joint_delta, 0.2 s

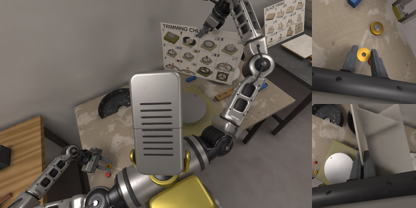R joints 147 54 -125 50 -50 97 -38, 488 -440 435, 41 35 -84, 60 -80 -4, 3. L joints 96 80 -114 123 -62 72 -93, 262 233 58, -33 -49 -81, -82 58 -1, 27. Torso joints 275. Base. Camera -103 25 895, 57 -17 -80, -43 -89 -12

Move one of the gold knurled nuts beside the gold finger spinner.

R501500500501499500500497 L494501507545472593399473 B500500500
